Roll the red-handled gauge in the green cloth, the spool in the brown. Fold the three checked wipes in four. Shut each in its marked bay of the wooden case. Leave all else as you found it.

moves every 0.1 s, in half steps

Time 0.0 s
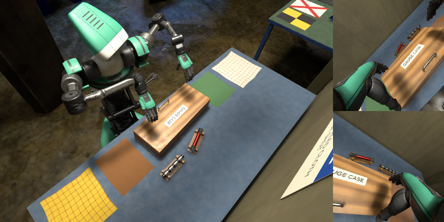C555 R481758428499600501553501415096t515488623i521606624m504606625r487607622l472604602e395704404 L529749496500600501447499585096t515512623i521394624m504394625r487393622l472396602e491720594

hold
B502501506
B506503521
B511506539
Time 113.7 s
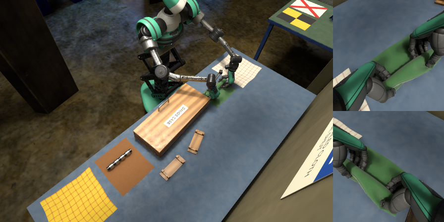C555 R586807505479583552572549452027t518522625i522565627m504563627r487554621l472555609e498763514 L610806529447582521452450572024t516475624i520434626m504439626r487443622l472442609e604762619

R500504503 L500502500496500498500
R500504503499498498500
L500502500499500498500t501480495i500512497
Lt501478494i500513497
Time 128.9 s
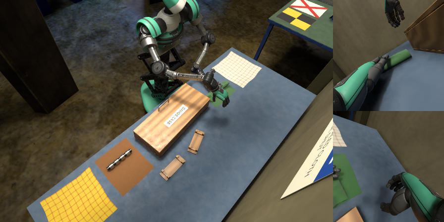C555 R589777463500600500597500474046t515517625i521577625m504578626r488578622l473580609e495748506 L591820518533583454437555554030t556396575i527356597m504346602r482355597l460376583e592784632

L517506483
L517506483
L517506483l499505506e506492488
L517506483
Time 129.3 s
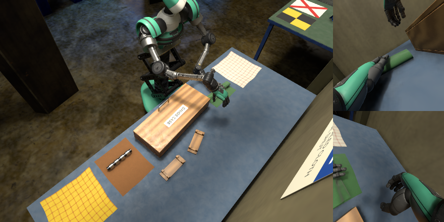C555 R589777463500600500597500474046t515517625i521577625m504578626r488578622l473580609e495748506 L594820515533583454437555555030t556396575i527356597m504346602r482355597l461377585e592783630

L517506483
L517506483l499505506
L517504483
L516504485l499505505
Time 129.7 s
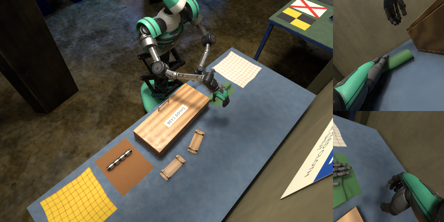C555 R589777463500600500597500474046t515517625i521577625m504578626r488578622l473580609e495748506 L597819511533583455437555555030t556396575i527356597m504346602r482355597l460378586e592782628

L516506485l499504504
L517508483l499503502
L517506483l499504503
L519504485l499503502
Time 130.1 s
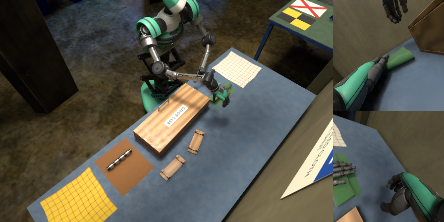C555 R590777463500600500597500474046t515517625i521577625m504578626r488578622l473580609e495749506 L601820508532583455436554555030t556396575i527356597m504346602r482355597l460381588e592781625

L519504485l500502502
L517502483l500500501
L517502483l500499500
L517502483l500499499
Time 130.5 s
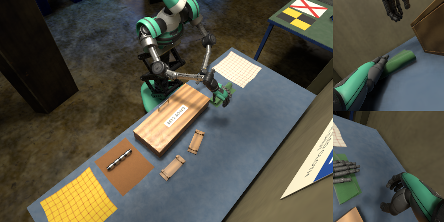C555 R590777463500600500597500474046t515517625i521577625m504578626r488578622l473580609e495748506 L604820505532583455436554555030t556396575i527356597m504346602r482355597l460380588e592780623

L516504485l500499499e501490486
L514504486l500499499
L511504488l500499499
L508504491
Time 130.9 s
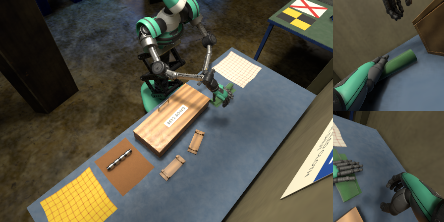C555 R590777463500600500597500474046t515517625i521577625m504578626r488578622l473580609e495748506 L607820502532583455436554555030t556396575i527356597m504346602r482355597l460378586e592778620

L508504494
Lt500500499l501500500
L503504497
hold
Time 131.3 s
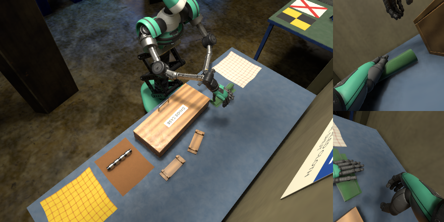C555 R590777463500600500597500474046t515517625i521577625m504578626r488578622l473580609e495748506 L607820501532583455436554555030t555396574i527356597m504346602r482355597l461377585e592778619

hold
hold
L501500502l499500500
L501496502
L500488500t500500501
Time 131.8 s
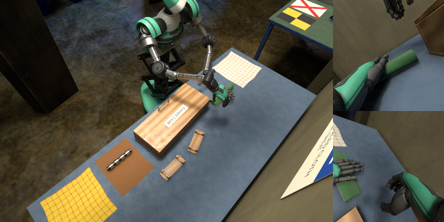C555 R590777463500600500597500474046t515517625i521577625m504578626r488578622l473580609e495748506 L608820501531583455436554555030t556396574i527356597m504346602r482355597l460377585e592778620

L500480500
L498472501
L498470504
L491474508
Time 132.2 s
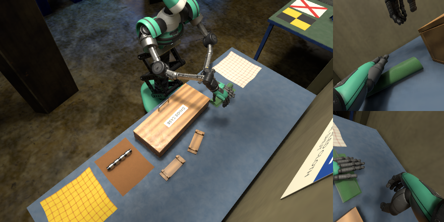C555 R590777463500600500597500474046t515517625i521577625m504578626r488578622l473580609e495748506 L607815502531583454436554554030t556396575i527356597m504346602r482355597l460377585e593777620

L486482514
L482490519
L479494522e507502515
L476498522
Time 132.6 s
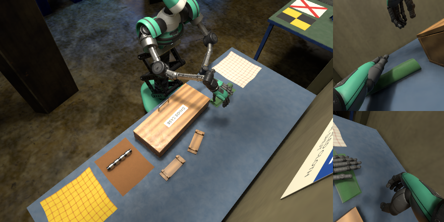C555 R590777463500600500597500474046t515517625i521577625m504578626r488578622l473580609e495748506 L603812506531583454436554554030t555396575i527356597m504346602r482355597l460377585e594778623

L478500520
L479502522
L478502523
L478502523
